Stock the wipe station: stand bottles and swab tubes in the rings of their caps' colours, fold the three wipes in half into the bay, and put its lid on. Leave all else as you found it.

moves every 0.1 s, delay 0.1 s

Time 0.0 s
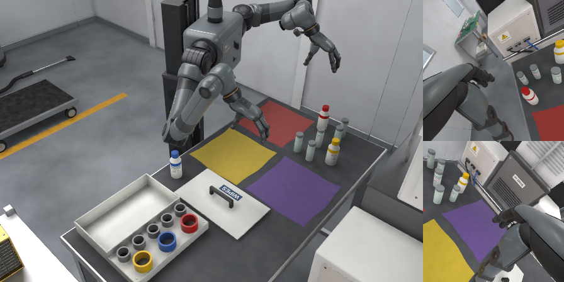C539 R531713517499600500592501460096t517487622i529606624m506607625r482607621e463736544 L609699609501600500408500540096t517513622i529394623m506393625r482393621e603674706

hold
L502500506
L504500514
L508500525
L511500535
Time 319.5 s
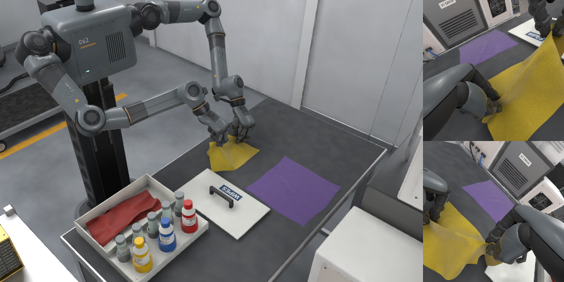C539 R503738532500600499587499450000t515535623i524549624m506550624r486543556e398697509 L526756560481597482431500573000t517464625i524450625m506451625r486457556e494661658

R495495499 L499483500503502496500
R495495499 L499482500504502496500
R495495498 L498482500504502496500
R495495498 L498482500503502496500
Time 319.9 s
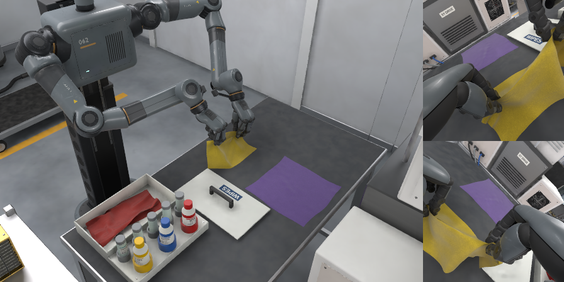C539 R501736531500600499586500449000t515535623i524549624m506550624r486543556e396698508 L526748561488599488434500575000t517464625i524450625m506451625r486457556e494653658

R495495499 L498482500503502496500
R495495499501501501500 L499482499504502496500
R495496499 L499483499504502496500
R495496500 L498483500503502496500
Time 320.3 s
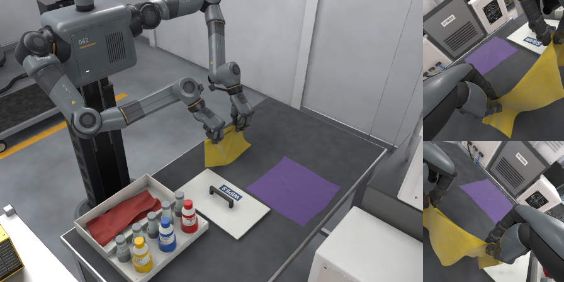C539 R499734531499600500586501449000t515535623i524549624m506550624r486543556e395698507 L526740561494600494436501577000t517464625i524450625m506451625r486457556e494647658

R495496500 L498483500503502496500
R496496500 L498484499503502497500
R497496499500501500500 L498486499503502497500
R498497499 L499489499502501498500
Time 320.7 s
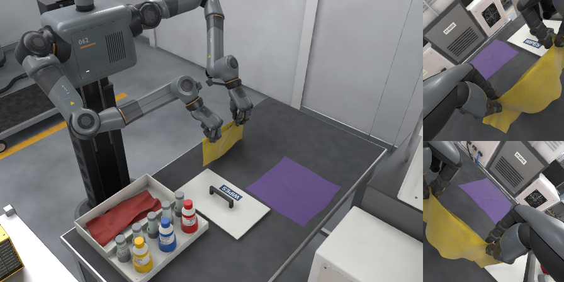C539 R497733531499600500586501449000t515535623i524549624m506550624r486543556e394698506 L525734561498600498438501578000t517464625i524450625m506451625r486457556e493643658

R498497499 L500492499502501498500
R496493498 L497490498
R494487497 L494486497
R491481495 L491480495
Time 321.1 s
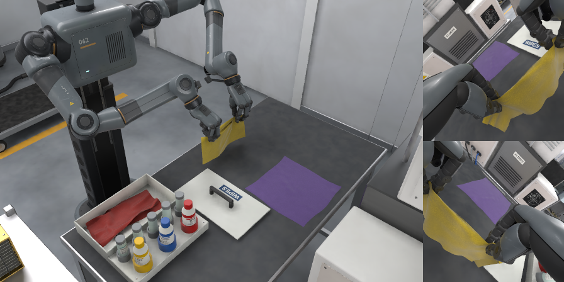C539 R496731530499600500585501448000t515535623i524549624m506550624r486543556e394698506 L525730560501600501439500579000t517464625i524450625m506451625r486457556e493641658

R489475493e497494489 L489476493
R486473490e495487480 L486474490
R483473487e493486477 L483474487
R479477484e487492481 L480476484
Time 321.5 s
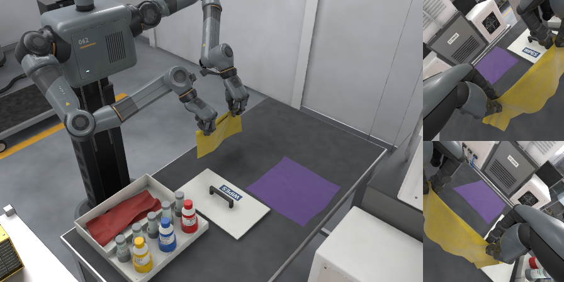C539 R490720526499600500585501448000t515535623i524549624m506550624r486543556e391694498 L519718556501600500439500579000t517464625i524450625m506451625r486457556e492635659

R477482482e483498485 L478481482
R476487479 L476486479
R475492477 L474492478e512517486
R474496476 L474496476
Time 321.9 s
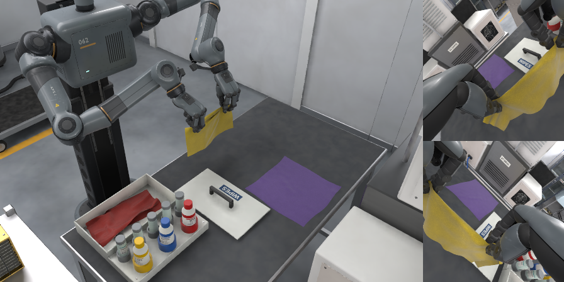C539 R482713519499600500585501448000t515535623i524549624m506550624r486543556e385694493 L511712549501600501439500579000t517464625i524450625m506451625r486457556e494638656

R474498476 L474498476
R474500476 L474499476
R474500476e468498490 L474500477
R474500476 L474500477
